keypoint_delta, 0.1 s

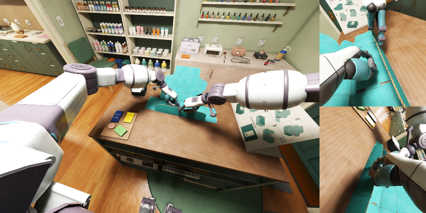R 221 581 477, 21 94 27, -92 10 37, 0, tips 45 96 117, 39 136 150, 8 50 80. L 78 647 578, -7 98 -20, -99 -4 16, 0, tips 45 -96 117, 40 -136 150, 7 -50 80. Base. Head 14 49. Camera 661, 0 75 66, 100 0 0

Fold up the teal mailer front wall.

R495503475505491523505490524t499500500i499500500m500500500 L503507499492498501492499501t500500500i500506502m500500500 B500500500 E499499
